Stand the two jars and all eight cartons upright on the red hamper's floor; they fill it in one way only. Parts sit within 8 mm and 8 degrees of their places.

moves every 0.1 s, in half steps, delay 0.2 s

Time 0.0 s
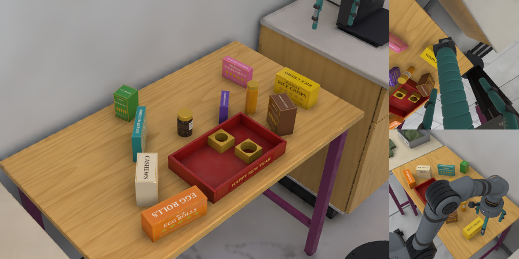C541 R615735655500600500573500568128e647641610

hold
B500503500
B500512500
B500525500
B500537499
B500547499
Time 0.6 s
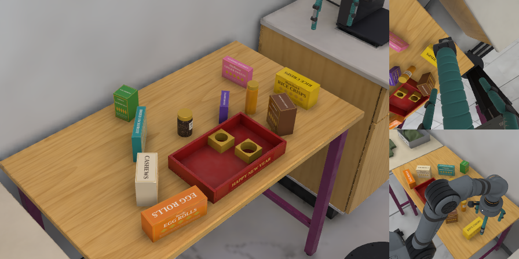C541 R613735653500600499573501568128e645641609

B500555499
B500561500
B500563499
B500563499
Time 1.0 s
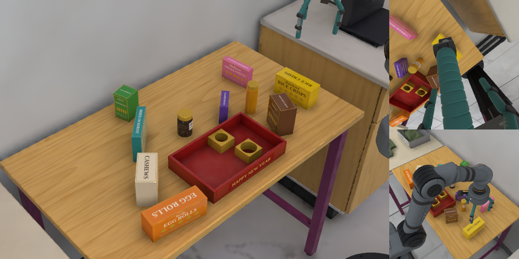C541 R599735641500600499573500568128e631641595

B500561499
B500557500
B500550500
B500541499
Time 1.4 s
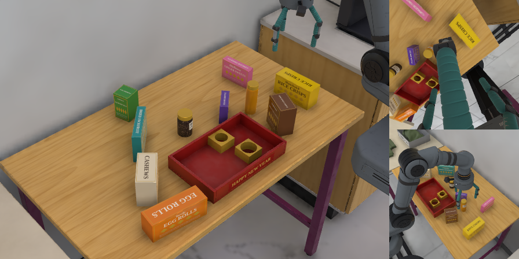C541 R577735620500600500573500568128e611641576

B500530499
B500518500
B500507500
hold
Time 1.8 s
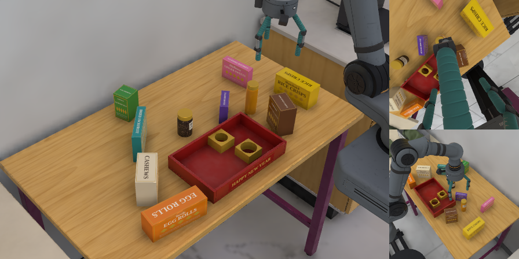C541 R565735609501600500573500568128e597641564

hold
hold
hold
hold
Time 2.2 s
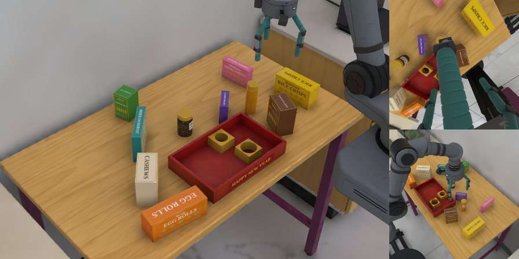C541 R565735608500600500573500568128e596641563

hold
hold
R480514504500516500460
R457530508500532500460
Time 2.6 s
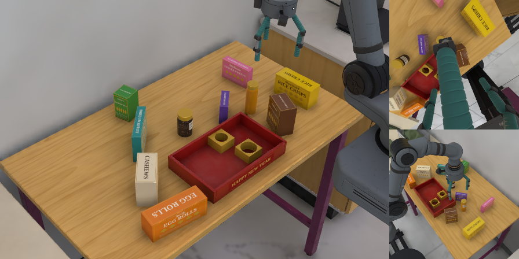C541 R564735608500600500573500568128e596641563

R442554512500540500460
R438574513500544500500
R438582513501546502500
R438584513504546502460
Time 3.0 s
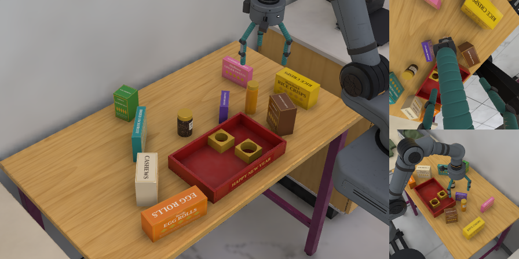C541 R557742610501600499586500552128e589645567

R438584513504546502460
R438582513503546503460
R445576512503542503467
R454570510503534503500
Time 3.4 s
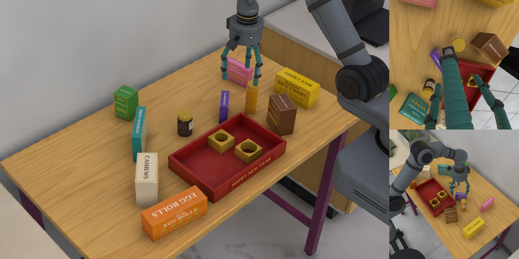C541 R542763613501600499599499514095e575657573

R467558507503522503500
R481546505503512503500
R491524502503506503500
R497506503
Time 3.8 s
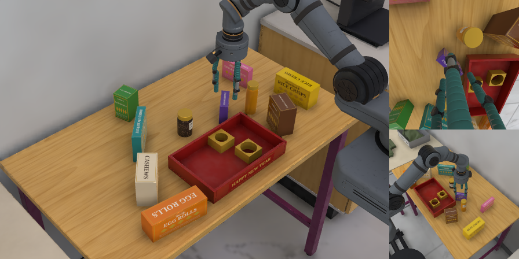C541 R533777614501600499600499492067e565669578

hold
R500500500
R500502500
R503510500499500498500
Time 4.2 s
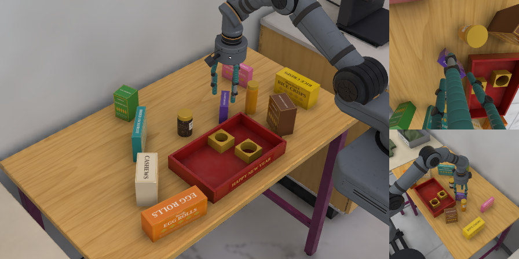C541 R532779615500600500599500490067e564671578

R503522500
R501534502
R500540500500500500495
R500532500
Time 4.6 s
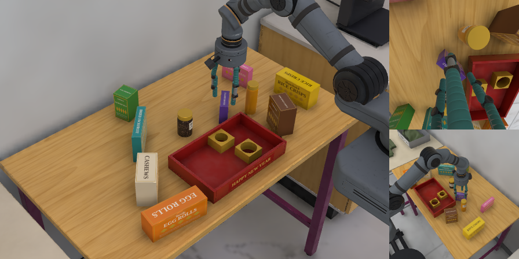C541 R533783614500600499599500490067e564673579

R500520500
R500510500
hold
hold
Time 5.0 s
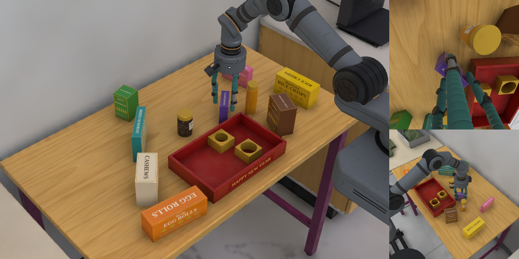C541 R533788615500600499599499490061e563677580

R500498500500500500477
hold
hold
hold
hold
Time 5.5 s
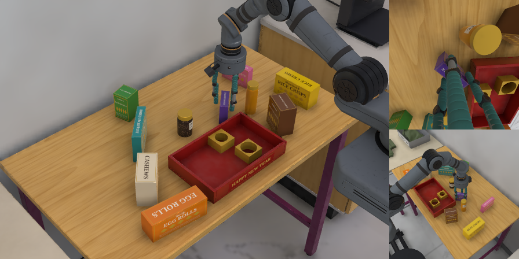C541 R533789614500600499599500490054e563677580

hold
hold
hold
R500470500
R500436500
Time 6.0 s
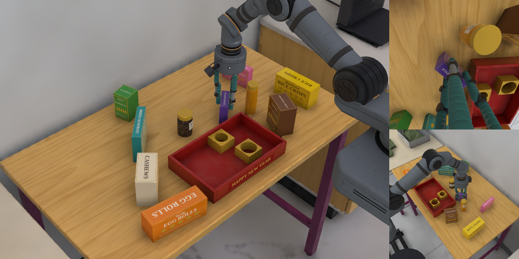C541 R533789614500600499599500490042e563677580

R500410497500498500500
R504400492500494500500
R506396482500488500500
R508406470499478498500
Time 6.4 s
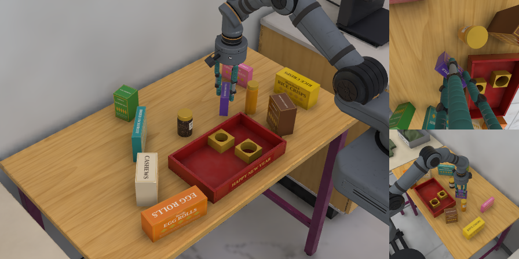C541 R532777614500600500600500490042e565670578

R512442446499458498500
R515484425499442498500
R517516415500436497500
R516534416500438497500
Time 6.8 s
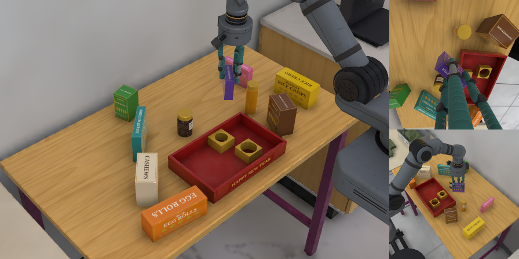C541 R534758608499600500600501509042e571657569

R515546425499444498500
R513552437497452500500
R510550455497464500500
R507542471499478498500
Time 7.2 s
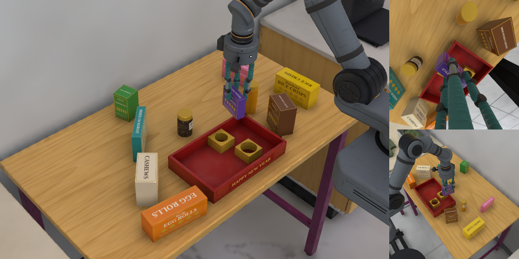C541 R538765590500600501585499553042e571651561

R504524486499490498500
hold
hold
hold
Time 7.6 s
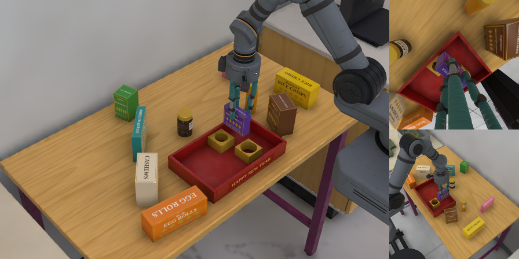C541 R539774583501600500573499568042e568653560

R498502501500500503500
R500508503498500504500
R501512502
R500514503
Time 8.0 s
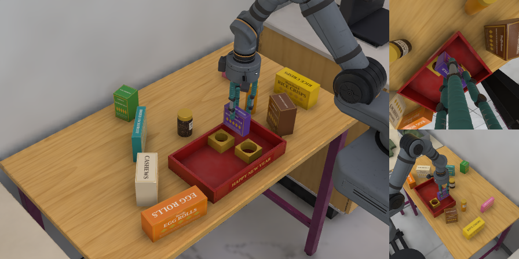C541 R539774583500600500573500568042e568653561

R498514501
R497512503
R497512503
R498514501
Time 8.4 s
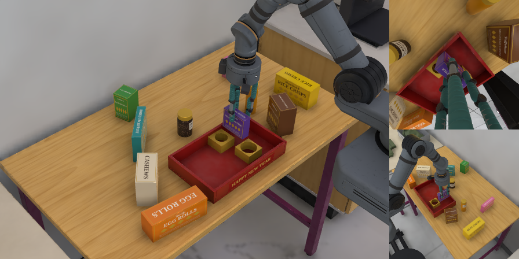C541 R539777583499600499573502568042e567655563

R499518498
R499524498
R499526498
R500526500
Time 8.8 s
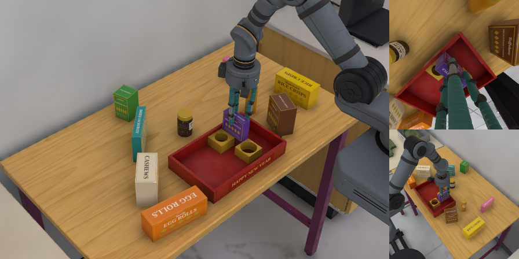C541 R539780583499600499573502568042e565657564

R500520500
R500514500
R500508500
hold
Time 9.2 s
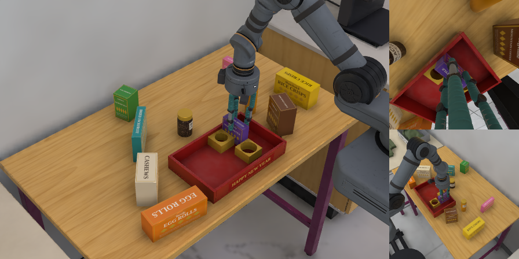C541 R539786583499600499573501568042e563660565

hold
R502504499500500500518
hold
hold
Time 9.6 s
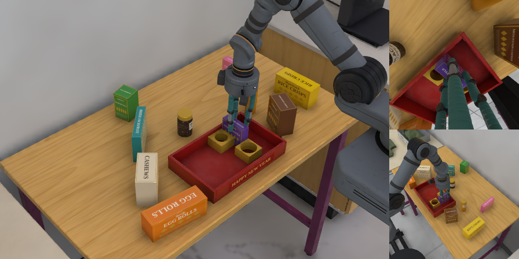C541 R539786583499600499573502568042e562661566

hold
R500498500
hold
hold
